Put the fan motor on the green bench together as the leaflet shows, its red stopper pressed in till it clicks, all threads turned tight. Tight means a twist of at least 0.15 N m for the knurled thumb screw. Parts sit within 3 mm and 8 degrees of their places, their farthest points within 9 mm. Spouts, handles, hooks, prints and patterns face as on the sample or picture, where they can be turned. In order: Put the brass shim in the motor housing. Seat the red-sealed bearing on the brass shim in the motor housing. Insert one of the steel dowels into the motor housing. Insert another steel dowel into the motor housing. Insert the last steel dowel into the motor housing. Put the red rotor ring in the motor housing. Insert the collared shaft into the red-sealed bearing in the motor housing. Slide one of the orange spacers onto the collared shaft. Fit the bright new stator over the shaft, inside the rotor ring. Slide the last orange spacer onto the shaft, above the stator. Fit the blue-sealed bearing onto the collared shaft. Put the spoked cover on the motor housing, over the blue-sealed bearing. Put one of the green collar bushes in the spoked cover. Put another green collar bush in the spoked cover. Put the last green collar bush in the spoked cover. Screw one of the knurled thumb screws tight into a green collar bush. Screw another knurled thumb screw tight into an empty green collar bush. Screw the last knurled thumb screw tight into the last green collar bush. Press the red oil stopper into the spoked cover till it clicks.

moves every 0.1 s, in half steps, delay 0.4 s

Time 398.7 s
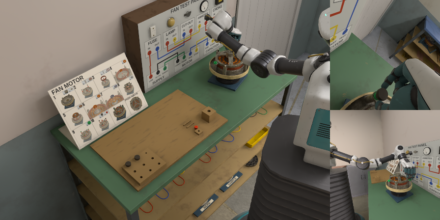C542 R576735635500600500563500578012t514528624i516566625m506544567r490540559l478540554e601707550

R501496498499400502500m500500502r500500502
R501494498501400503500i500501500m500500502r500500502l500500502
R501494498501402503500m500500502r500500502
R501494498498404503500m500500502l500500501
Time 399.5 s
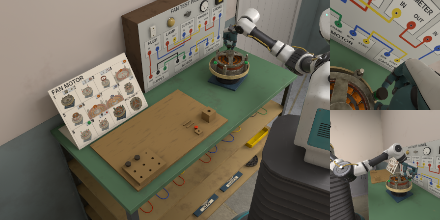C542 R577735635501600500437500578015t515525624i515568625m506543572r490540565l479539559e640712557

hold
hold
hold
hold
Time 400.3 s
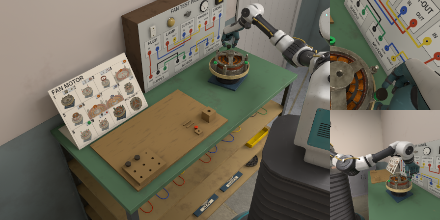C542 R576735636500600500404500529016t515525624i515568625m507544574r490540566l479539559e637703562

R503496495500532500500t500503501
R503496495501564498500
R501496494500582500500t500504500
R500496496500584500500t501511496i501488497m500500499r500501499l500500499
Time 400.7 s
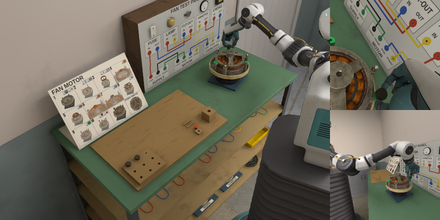C542 R576734636500600500404500529011t515529624i515566626m507544574r490540566l479539559e637703562

R499496497500586500500t503523490i504475491m500500497r500500498l501500497
R499496497500586500500t504532485i505466485r500500497
R499496497500586500500m500500497r500500497l501501497
R499494497500586500500i503469486m500500497r500500497
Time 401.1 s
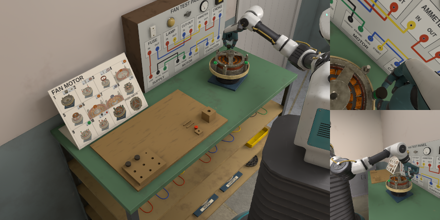C542 R577734635500600500425500566009t515532625i515568625m507544574r490540566l479539559e643707560

R500496496501586498500t507532485m500500497r500500497l500500498
R500496496501584498500m500500497r500500497l500500498
R499496497499586497500
R501494498498586499500t508532485m500500497r500501497l500501498
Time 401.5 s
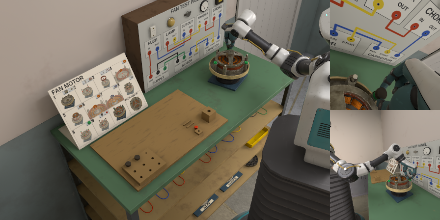C542 R577735635499600500476500597006t513533624i518564625m507544571r490540562l479540556e635715555

R501494498498586499500
R501494498501580498500t507526490i502477491
R500494496501552498500t502509498i500492498m500500501r500500501
Rt501499500i500502500m500500502l500499501
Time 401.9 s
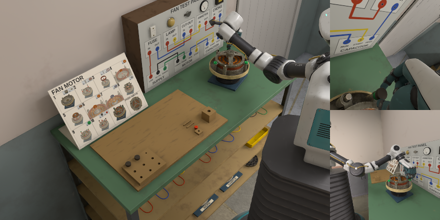C542 R576735635500600500535500594006t512533624i518563625m507544567r491540559l479540554e616716551

Rt501497500i500503500r500499501
Rt501497500i500503500
hold
R501496498500496500500i500499500
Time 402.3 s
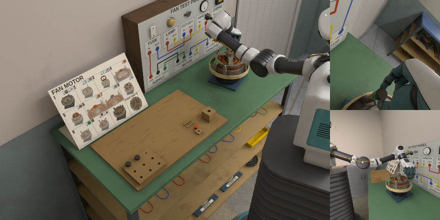C542 R576734635500600500572500569007t511531624i518564625m507544566r491541558l479541552e600706550

R501498498500468500500t501498500m500500501r500500501l500500501
R502498497500436500500t502497500i499500500m500500504r500500502l500500503
R505496496500414500500i498501500m500500505r499501504l500500504
R504494498500404500500t502499500i498502500m500500505r499501504
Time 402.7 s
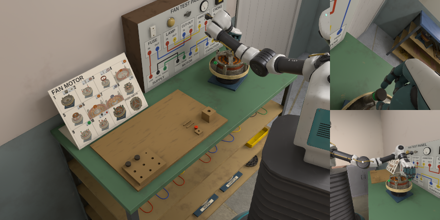C542 R576734635500600500572500569012t512528624i518567625m507544567r491540559l478540553e599705550

R502494497499400502500r500501503l501499503
R501496498499400502500i499501500r500500502
R501496498499402502500r500500502l500500502
R499496497499402502500m500500501r500500502l500500501
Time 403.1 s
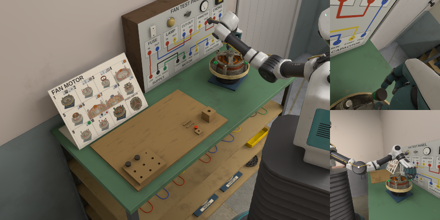C542 R577734635500600500535500594015t514526624i516567625m507544571r490540562l478540557e610714550

R499494497499402502500
R501494498501404503500
R502494501500408504500
R502496501498414503500
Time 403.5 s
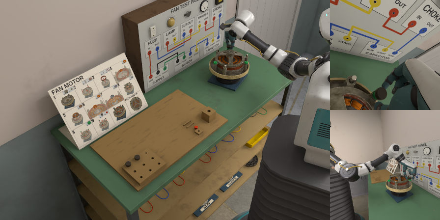C542 R577735635501600500466501594015t514526624i515568625m507544573r490540565l479539559e632716555

R500496500499426502500
R498496496502456501500
R499494494502484501500
hold
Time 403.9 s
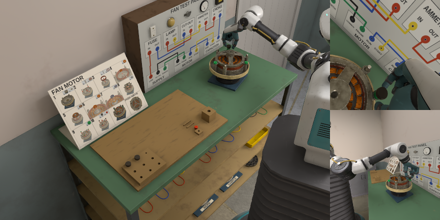C542 R577734635501600500415501553015t514526624i515568625m507543574r490540566l479539560e643707560

hold
hold
hold
Rt501504500i500496500
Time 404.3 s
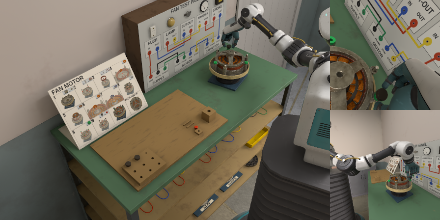C542 R576734635500600500404500528015t514526624i515568625m507544574r490540566l479539560e637703562

hold
R501498498t500504500i500496500
Rt500503500i500501500
Rt500499500i500498500
Rt501511497i502486496m500500498r500500499l500500499
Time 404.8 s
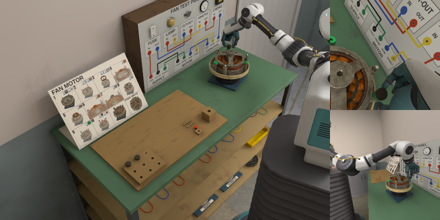C542 R576734635500600500404500528014t515526624i515568625m507543574r490540566l479539560e637703562

Rt502518494i503480493m500500497r500500497l501500497
Rt501514496i502484495m500500497
Rt501515496i502484495m500500497r500500497l501501497
Rm500500497r500500497l501501497
R503496495500510500500t502516495i503483495m500500497
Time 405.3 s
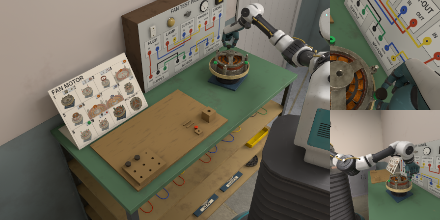C542 R576735636500600500404500529010t515529624i515566626m507544574r490540566l479539560e636703562

R503496495500540500500t502517495i503482494m500500497r500500497l500500498
R503496495500568500500t502517494m500500497l500500498
R501496494500582500500t502520493i503479492m500500497r500501497l500500498
R501496494500584500500t503523491i504475490m500500497l500501498
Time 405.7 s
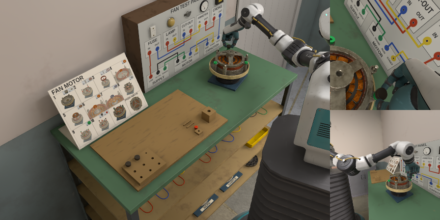C542 R576735636500600500404500529008t515531624i515564625m507544570r490540562l479540556e636703562

R500496496500586500500t503525490i505473488m500500497
R500496496500586500500t504528489i506470487m500501498r499501499
R500496496500586500500t504530487i506469485r499501499l500501499
R500496496500586500500t505531486i506468485
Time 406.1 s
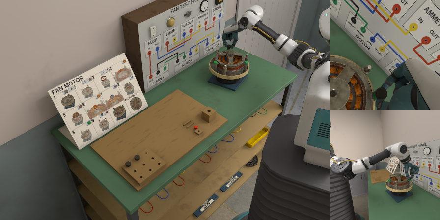C542 R577735636500600500422500563007t515532624i515564625m507544566r491541558l479540553e643707559

R500496496501586498500r500501499
R500496496499586497500t507531486
R499496497499586497500
R501494498501584498500
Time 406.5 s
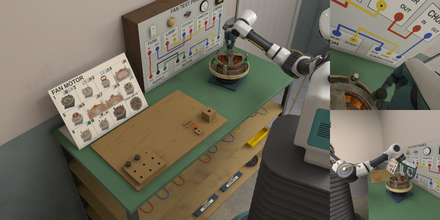C542 R577735635499600500471500596007t514532624i515563625m507545563r490542557l479541551e634715555

R500494496501584498500t510532485
R503494495501576498500t508524491i503478491
R503494495501546498500t503507498i500494498
R503494495500518500500t502499500i500502500
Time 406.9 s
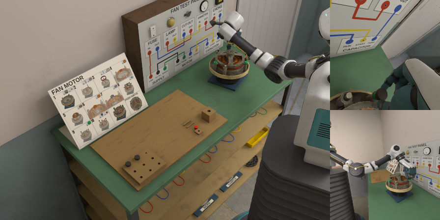C542 R576735635500600499531501595007t511532623i516562625m507545563r490543556l478542551e614715551

R504494493t503497500i501504500
Rt503496500i500504500
hold
R501498498500492500500t501497500m500499502r500499502l500499501
